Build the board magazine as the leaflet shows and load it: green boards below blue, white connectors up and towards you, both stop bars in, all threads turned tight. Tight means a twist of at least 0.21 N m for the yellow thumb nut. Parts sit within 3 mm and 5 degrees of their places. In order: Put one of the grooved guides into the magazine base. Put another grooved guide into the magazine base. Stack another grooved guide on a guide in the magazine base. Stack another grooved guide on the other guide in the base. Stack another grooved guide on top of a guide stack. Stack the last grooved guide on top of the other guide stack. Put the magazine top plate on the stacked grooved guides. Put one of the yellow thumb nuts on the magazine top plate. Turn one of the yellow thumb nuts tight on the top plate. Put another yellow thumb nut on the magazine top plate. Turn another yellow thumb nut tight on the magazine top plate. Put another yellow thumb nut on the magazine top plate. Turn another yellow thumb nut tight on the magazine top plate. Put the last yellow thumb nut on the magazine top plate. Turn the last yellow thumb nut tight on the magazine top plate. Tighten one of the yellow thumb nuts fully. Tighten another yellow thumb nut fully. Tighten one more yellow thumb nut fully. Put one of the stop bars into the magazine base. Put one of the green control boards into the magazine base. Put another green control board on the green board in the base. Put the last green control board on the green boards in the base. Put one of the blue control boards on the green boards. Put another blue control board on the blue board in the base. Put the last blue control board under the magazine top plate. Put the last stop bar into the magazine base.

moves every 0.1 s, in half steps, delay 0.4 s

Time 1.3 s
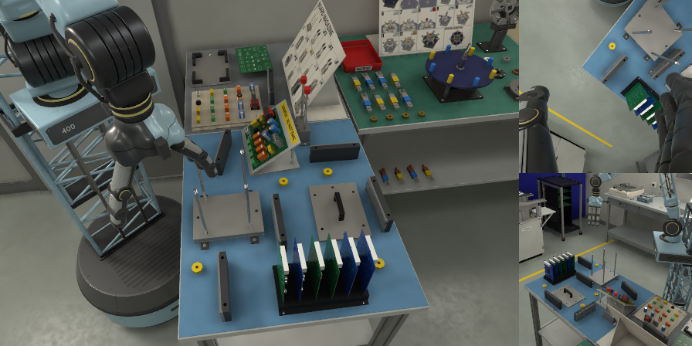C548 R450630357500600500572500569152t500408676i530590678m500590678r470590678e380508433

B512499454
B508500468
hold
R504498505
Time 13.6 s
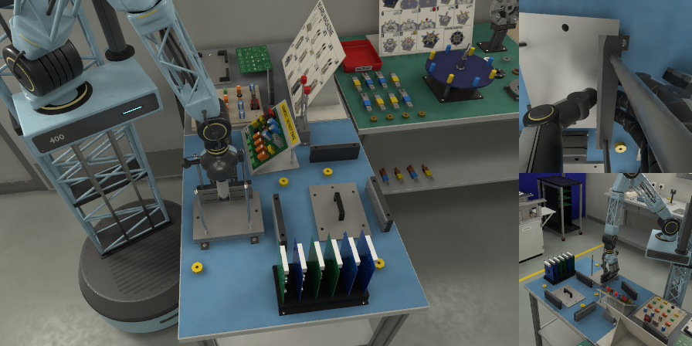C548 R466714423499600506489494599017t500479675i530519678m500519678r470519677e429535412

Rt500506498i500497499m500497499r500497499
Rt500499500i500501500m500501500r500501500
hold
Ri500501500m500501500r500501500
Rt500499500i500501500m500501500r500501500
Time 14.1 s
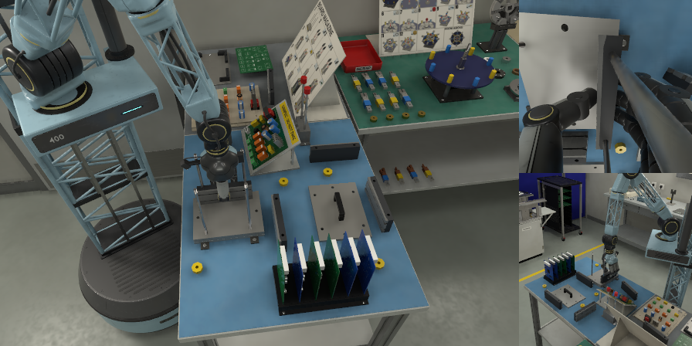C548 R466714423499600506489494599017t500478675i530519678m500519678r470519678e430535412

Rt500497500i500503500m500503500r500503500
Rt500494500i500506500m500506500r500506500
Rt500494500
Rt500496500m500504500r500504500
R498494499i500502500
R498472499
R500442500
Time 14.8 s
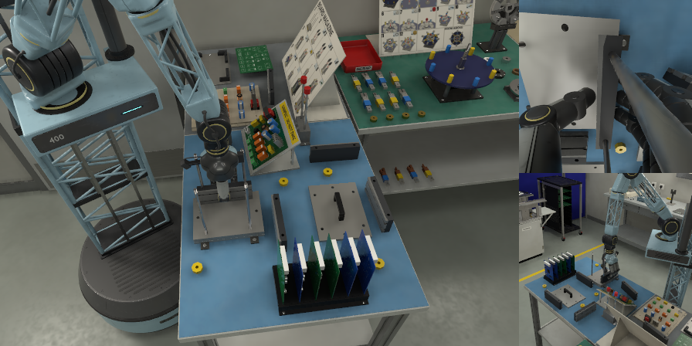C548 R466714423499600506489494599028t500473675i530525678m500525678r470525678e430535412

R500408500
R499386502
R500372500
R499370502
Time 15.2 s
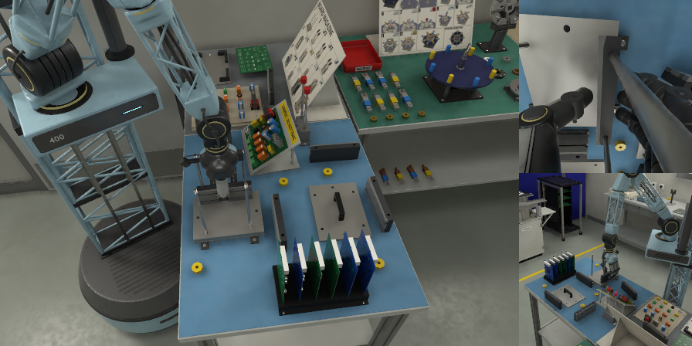C548 R466710423499600506489494599034t500470675i530527678m500527678r470527678e428534412

R500370503502498501500
R499378512502490501500e410450559
R496422551502464501500
R492474595503436502500
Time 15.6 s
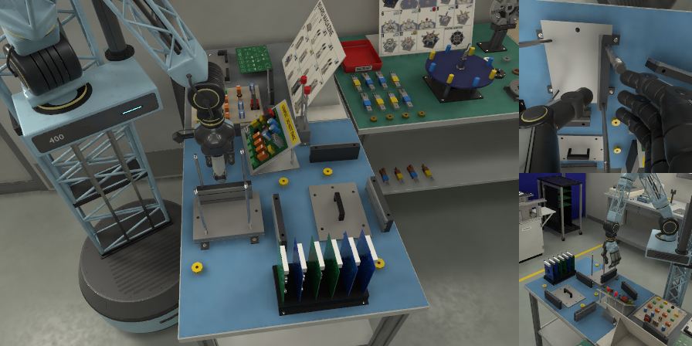C548 R466687423500600505489495599034t500470675i530528678m500527678r470527678e409521415

R489524617503420502500
R489550617503418502500
R486566613503418502500
R491574606503420502500
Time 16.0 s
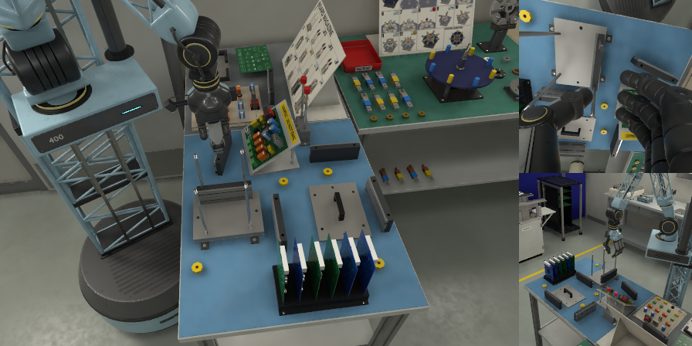C548 R465666430499600505473495596034t500470675i530528678m500527678r470527678e391510426

R492580597502422501500
R491580589502426501500
R492566570502440501500
R494550550502456501500
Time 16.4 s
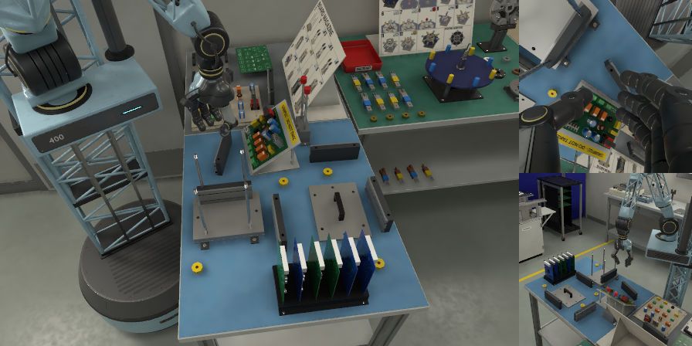C548 R463677454494600504425493565034t500470675i530528678m500527678r470527678e401514424

R496526527501476498500
R497510510501492498500
hold
hold
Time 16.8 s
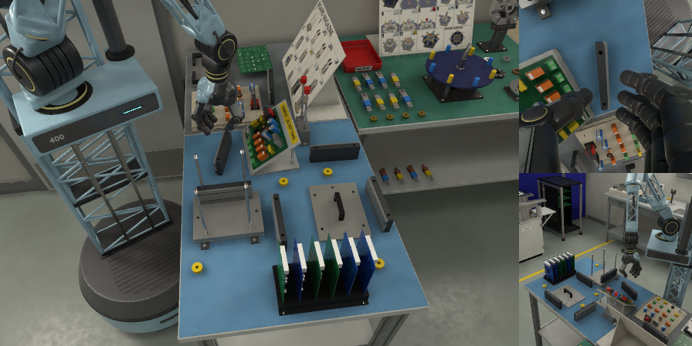C548 R462692470491600501403491523034t500470675i530528678m500527678r470527678e423525424

hold
hold
R498518499
R500542500
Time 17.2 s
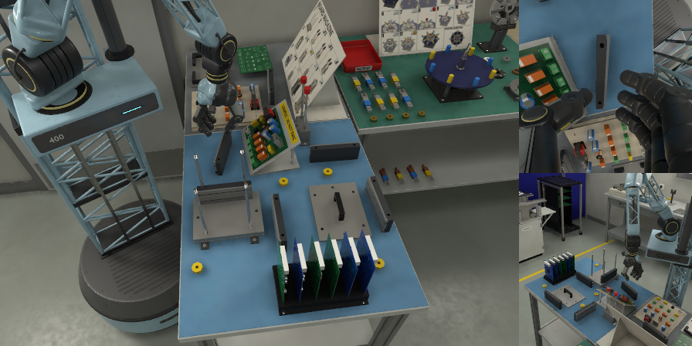C548 R461695472491600501402491516034t500470675i530528678m500527678r470527678e428527426

R502564501
R502574501e564542531
R500574500e562542537
R499568502
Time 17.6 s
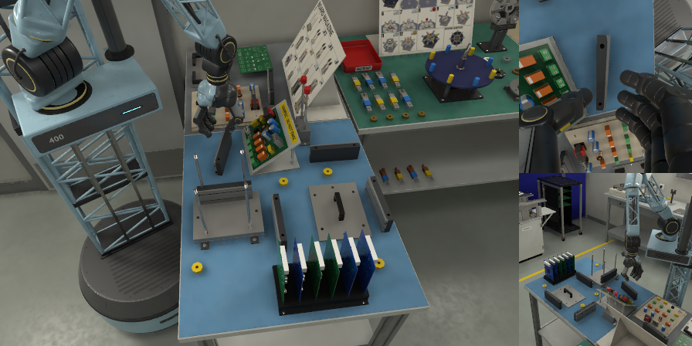C548 R461697472491600501402491516034t500470675i530528678m500527678r470527678e428528426

R500556500
R498544499
R498524499
hold
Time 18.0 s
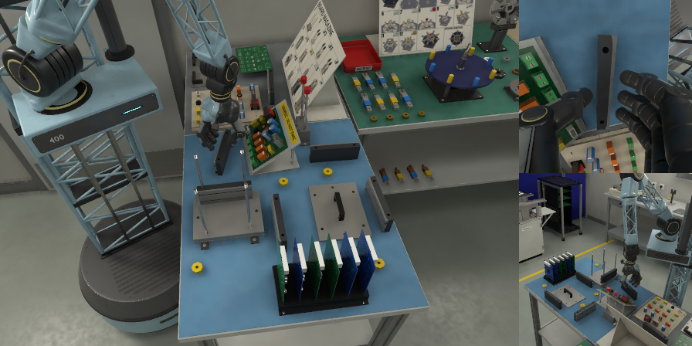C548 R462712472491600501402491516034t500470675i530528678m500527678r470527678e441537430

hold
hold
R500500500t500501500i500498500m500499500r500499500
Rt500504500i500495500m500495500r500496500
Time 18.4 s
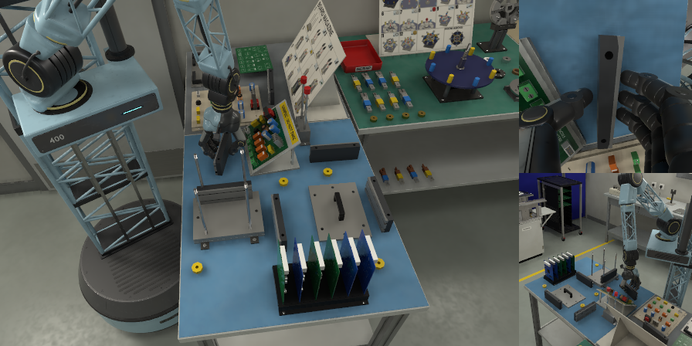C548 R462720472491600501402491516034t500470675i530528678m500527678r470527678e448543435

hold
Rt500504500i500495500m500495500r500496500
Rt500504500i500495500m500495500r500496500
Ri500495500m500495500r500496500
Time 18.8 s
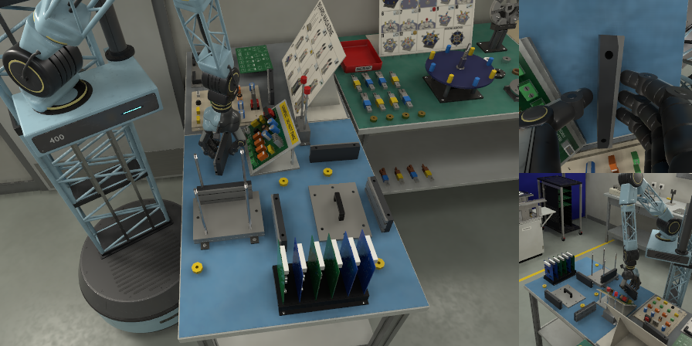C548 R462720472491600501402491516033t500470675i530527678m500527678r470527678e448542436

Rt500504500i500501500m500501500r500496500
Rt500504501i500502500m500502500r500495500
Rt500499500i500499500m500499500r500501500
Rt500507497i500493498m500493498r500495498
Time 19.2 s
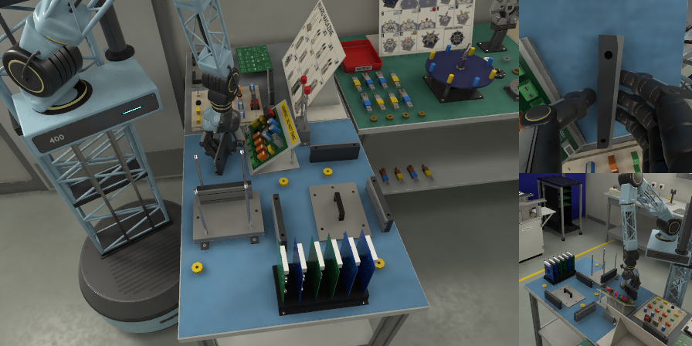C548 R462720472491600501402491516023t500475675i530521678m500521678r470522678e448542436

Rt500516493i500488497m500488497r500490496
Rt500523490i500486495m500487495r500486495
R500496500i500488496m500488496
R500474500t500523490i500488496m500488496
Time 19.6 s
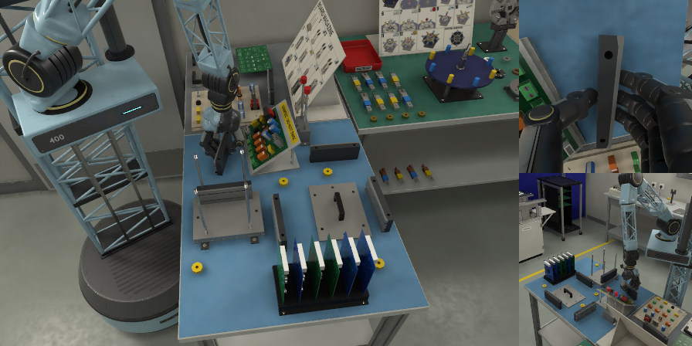C548 R462720472491600501402491516021t500477676i530521678m500521678r470521678e448542436

R501446498500504500500
R505416489501518498500
R510398475500536500500
R517388458500554500500
R523388447502568501500
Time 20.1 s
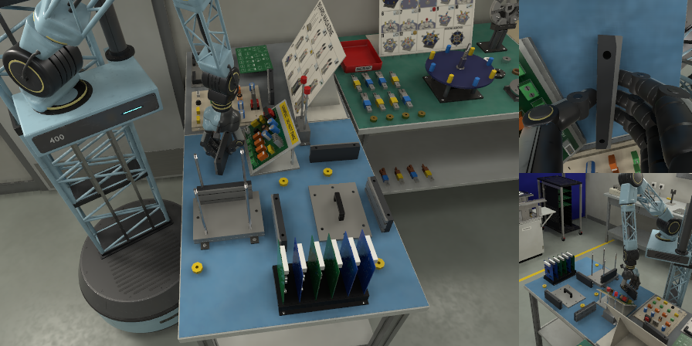C548 R462718472491600501402491516017t500478675i530519678m500519678r470519677e447541435

R524390438502574501500
R525394434502576501500
R522398427502578501500
R519404421502578501500
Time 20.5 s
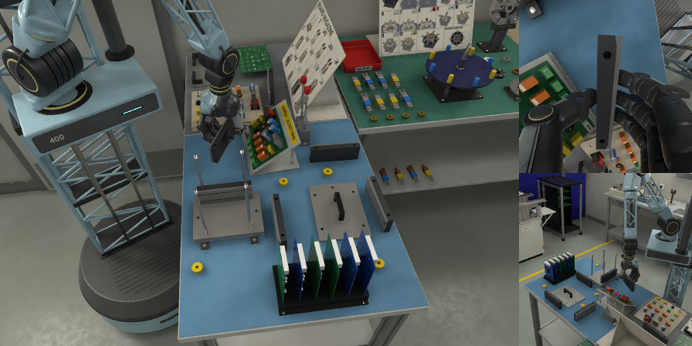C548 R464699468493600503408492538017t500478675i530519678m500519678r470519677e429528427

R517412409500576503500
R514422400499572502500
R511436390500554500500
R506450384500530500500e463490501
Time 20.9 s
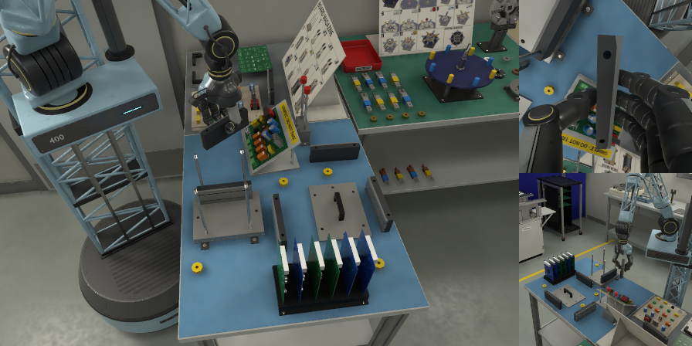C548 R468677455495600507440492580017t500478675i530519678m500519678r470519677e406516424

R501470378500512500500
R497488376
R493504378
R491514381
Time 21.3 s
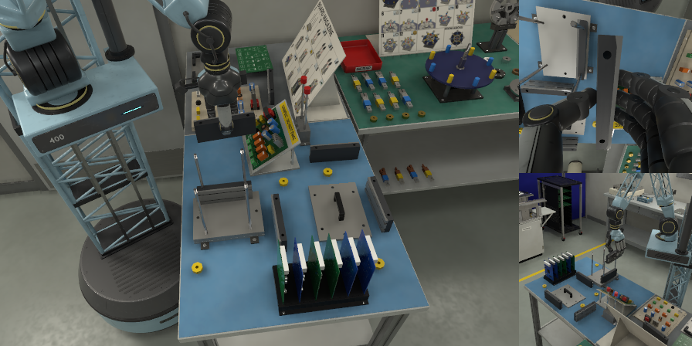C548 R471660435499600509484491598017t500478675i530519678m500519678r470519677e390510428

R492516404
R493516434
R494508467
R498502489
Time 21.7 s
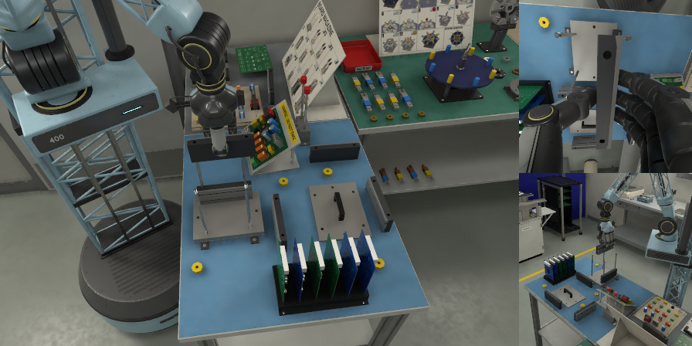C548 R471657410499600510490490599017t500478675i530519678m500519678r470519677e387511421

hold
hold
hold
R500502500
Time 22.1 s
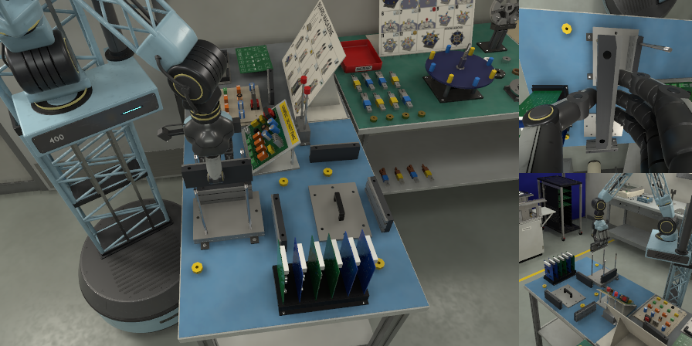C548 R469660395499600510490490599017t500478675i530519678m500519678r470519677e387514413

R502508501499500502500
R502510501
R502510501
R500510500500498500500
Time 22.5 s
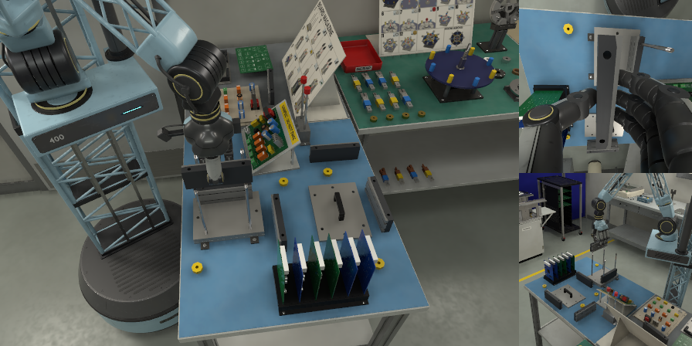C548 R469660395499600509490491599017t500478675i530519678m500519678r470519677e387514413

R500510500
R500510500
R500510500
hold
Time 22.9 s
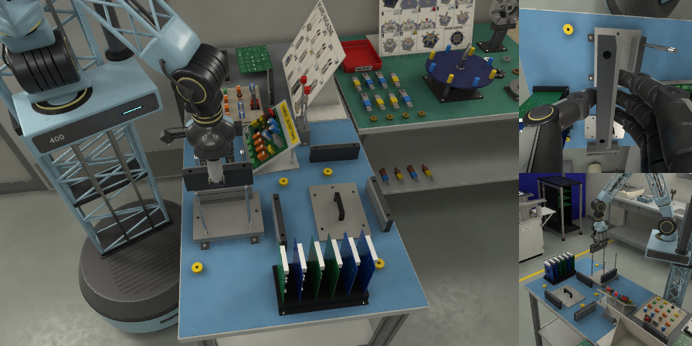C548 R469663395498600508490491599017t500478675i530519678m500519678r470519677e389514412

R498502499
hold
hold
R500516500
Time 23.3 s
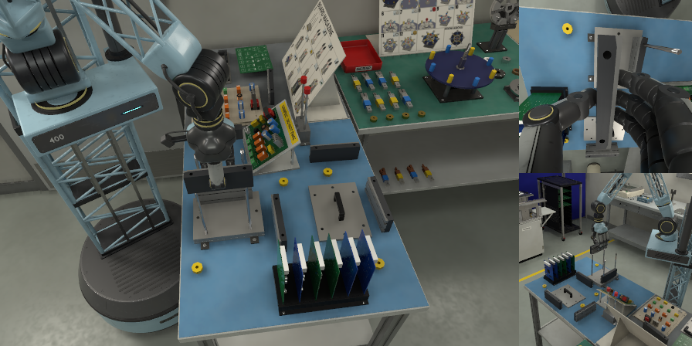C548 R470665395498600508489491599017t500478675i530519678m500519678r470519677e390515411

R500536500
R500560500
R500574500
R500586500
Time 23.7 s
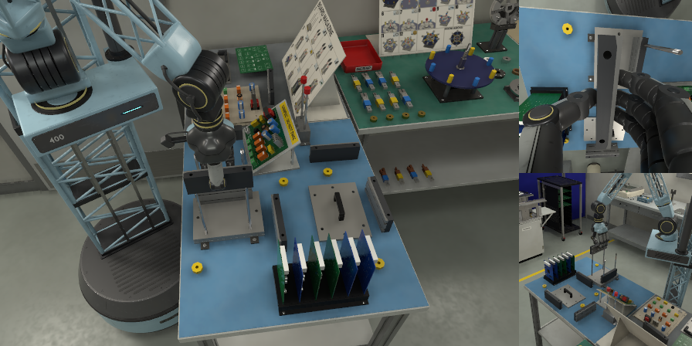C548 R469665395498600508489491599017t500478675i530519678m500519678r470519677e390516410

R500590500
R498590499498500499500
R500590500
R500590500
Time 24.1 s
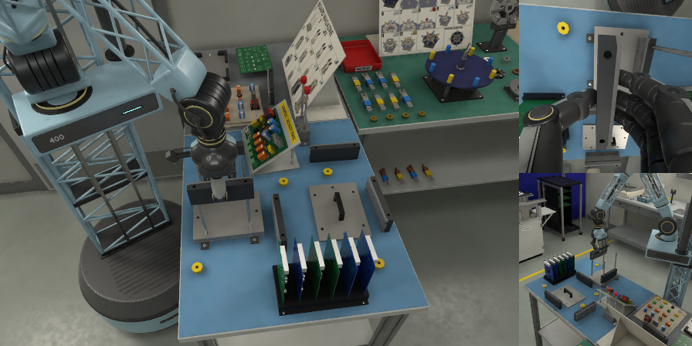C548 R469679395498600509489491599017t500478675i530519678m500519678r470519677e396520404

R500586500
R498568499
R498548499
R500530500
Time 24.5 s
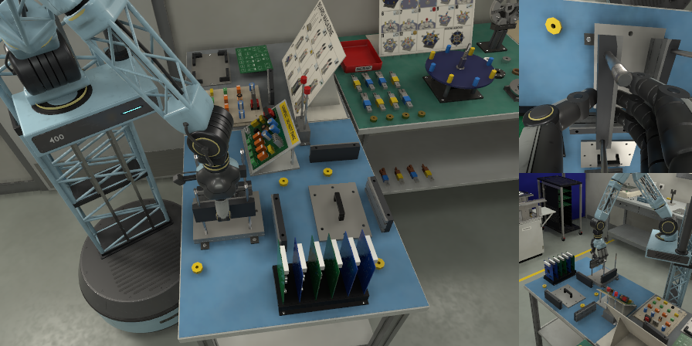C548 R469698395498600508489491599017t500479675i530519678m500519678r470519678e407530396

R500522500
hold
R498502499
hold
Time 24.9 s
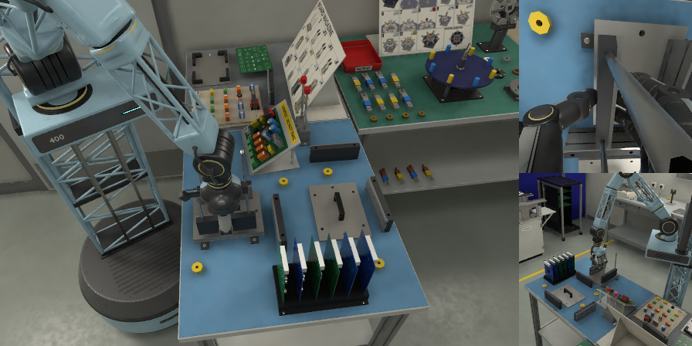C548 R469711395498600508489492599017t500479675i530519678m500519678r470519678e417539391

hold
R500500500t500516494i500490497m500491497r500491497
Rt500506498i500497499m500497499r500497499
Rt500499500i500501500m500501500r500501500
hold
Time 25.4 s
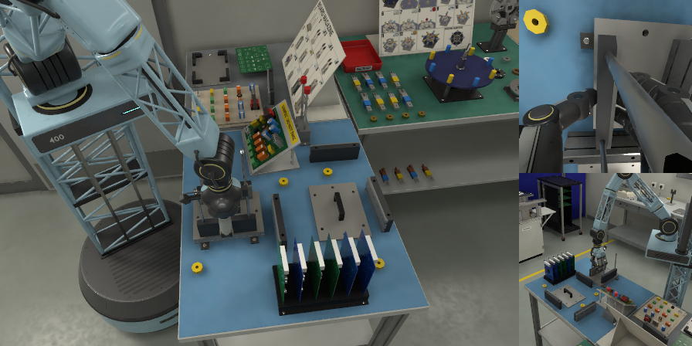C548 R469714395498600508489492599017t500478675i530519678m500519678r470519678e419541391

Rt500499500i500501500m500501500r500501500
hold
Rt500497500i500503500m500503500r500503500
Rt500493500i500508500m500507500r500506500
Rt500493500i500506500m500506500r500506500
Rt500496501
R500496500
R500472500
R500440500e463462518
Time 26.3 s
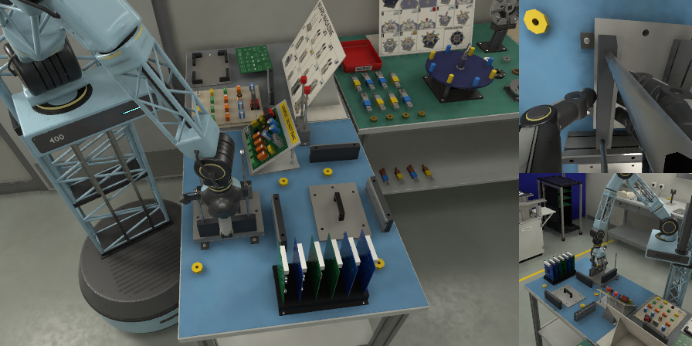C548 R469714395498600508489492599026t500474675i530524678m500524678r470523678e419541391

R498404499e438440529
R499382502e423432539
R500370500e416430546
R500366500e419434553
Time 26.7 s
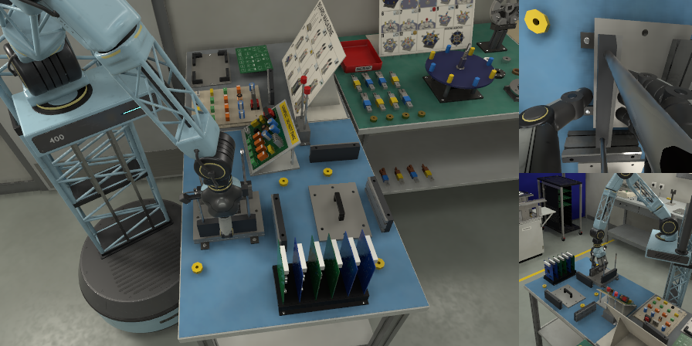C548 R470712395498600508489492599034t500470676i530528679m500527678r470527678e418540392

R504368505
R513378516
R542410544
R574448572
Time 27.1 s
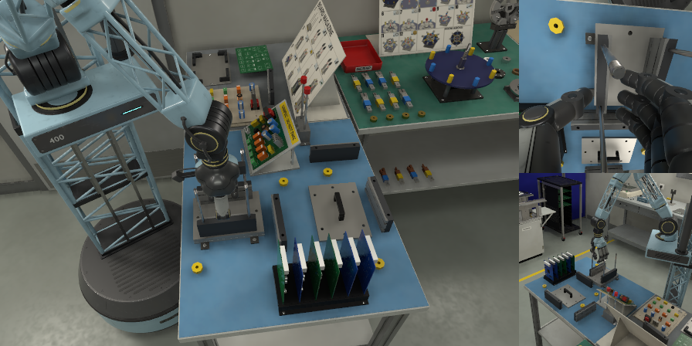C548 R469689395499600507489493599034t500470676i530528679m500527678r470527678e404526400

R596484590
R601502593
R599514592
R599520589
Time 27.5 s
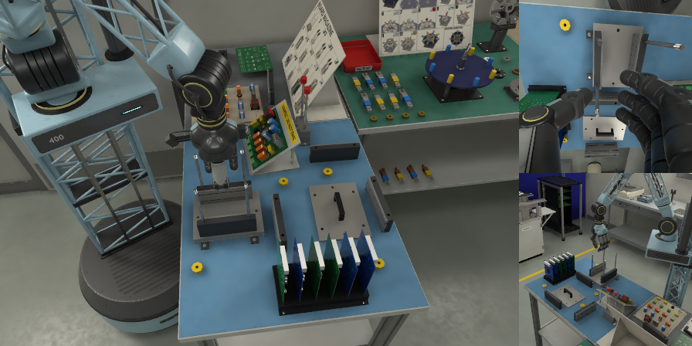C548 R473665399499600507489493599034t500470676i530528679m500527678r470527678e392516412

R598528586
R596534585
R596538583
R598542584500502497500
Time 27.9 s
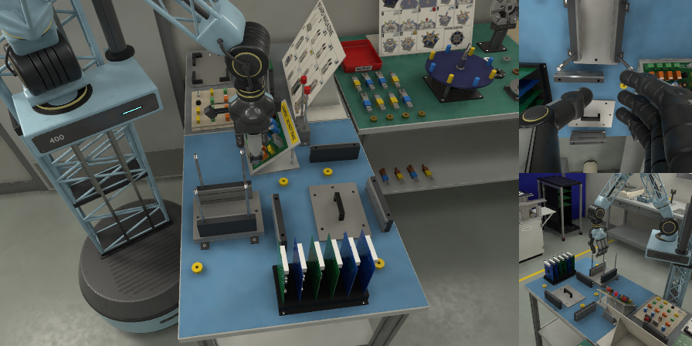C548 R492664417498600508489492599034t500470676i530528679m500527678r470527678e406520414

R597546581
R597550578500504497500
R595554574
R595558574501504498500
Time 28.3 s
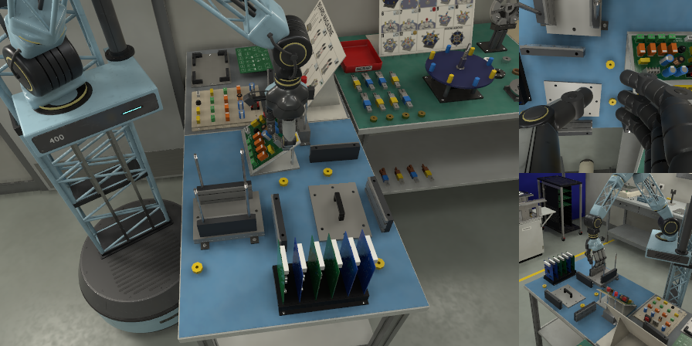C548 R513671435498600508489492599034t500470676i530528679m500527678r470527678e425529416

R593560573
R588558567501504496500
R571550552
R551534536
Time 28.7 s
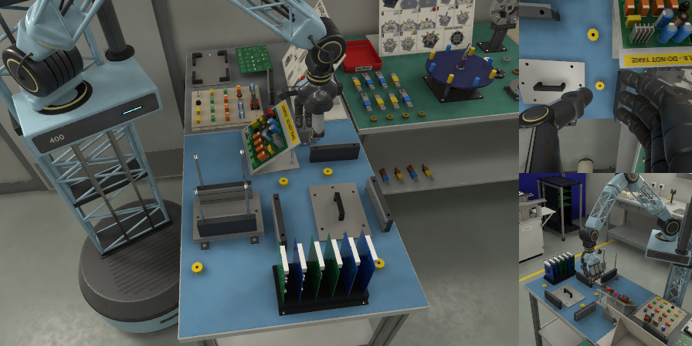C548 R533681451498600508491492599034t500470676i530528679m500527678r470527678e444543422

R527518517
hold
hold
hold
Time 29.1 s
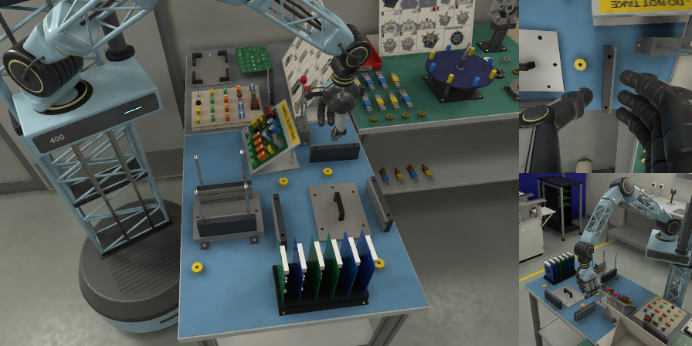C548 R550693465498600508493492599034t500470676i530528679m500527678r470527678e460559430

hold
hold
hold
hold
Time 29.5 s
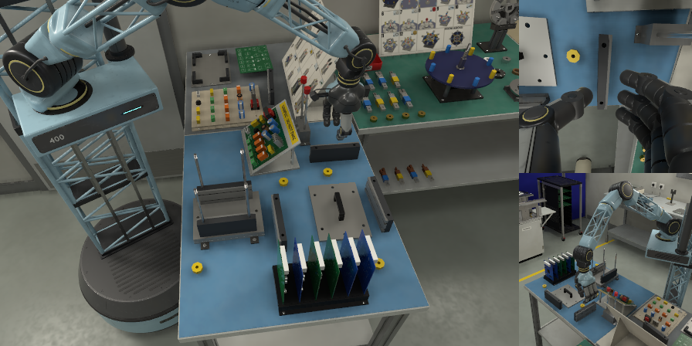C548 R554695467499600508493492599034t500470676i530528679m500527678r470527678e462562432

hold
R497530500
R498562503
R498588503
R500590503500502500500
R497582500
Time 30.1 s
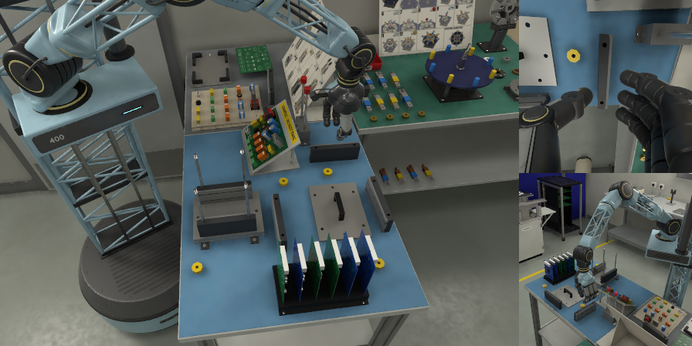C548 R554695467500600508493492599034t500470676i530528679m500527678r470527678e462562432

R497566500
R500538500
hold
R498500499
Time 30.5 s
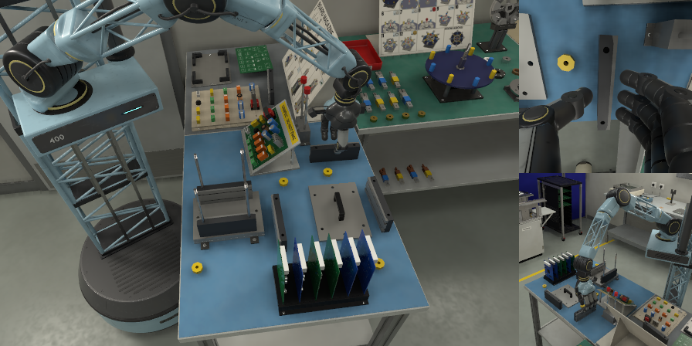C548 R553713468499600508494492599034t500470676i530528679m500527678r470527678e467570433

hold
hold
R500498500
hold
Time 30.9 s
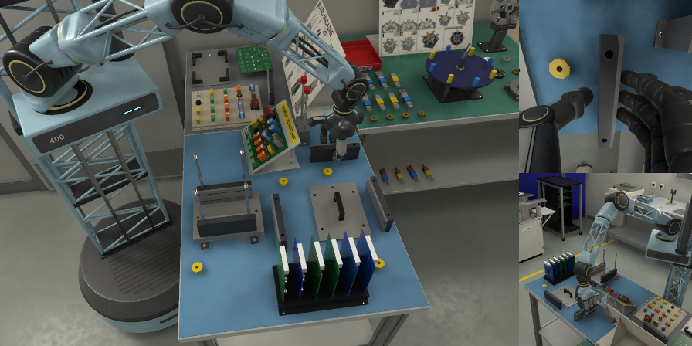C548 R553719468499600508494492599034t500470676i530528679m500527678r470527678e470576433

R500498503
hold
hold
hold
Rt500503500i500497500m500498500r500498500
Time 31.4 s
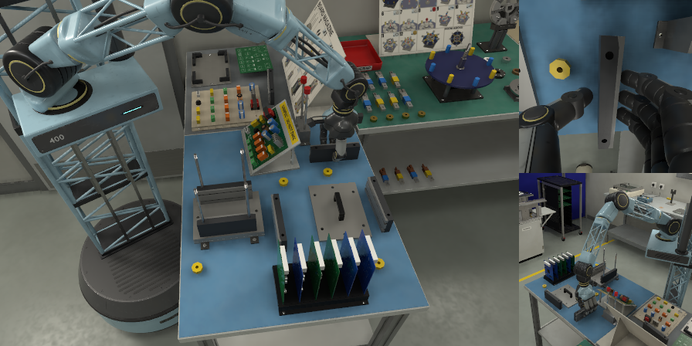C548 R553719467499600508494492599034t500470676i530528679m500527678r470527678e470576433

Rt500506500i500494500m500495500r500495500
Rm500495500
Rt500506500i500494500m500495500r500495500
Rt500506500i500494500m500495500r500495500
Rt500506500i500494500m500495500r500495500
Rt500501500i500499499m500498500r500499500
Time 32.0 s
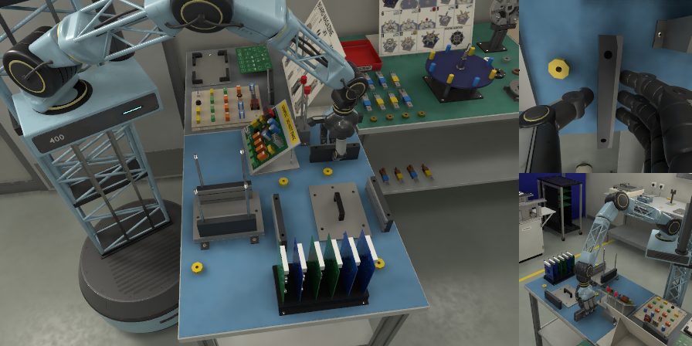C548 R553719468499600508494492599030t500472676i530525679m500526678r470526678e470576433

Rt500509496i500494497m500495498r500496498
Rt500519492i500489496m500491497r500491497
Rt500526488i500485495m500487495r500487495
R498494499t500524489i500486495
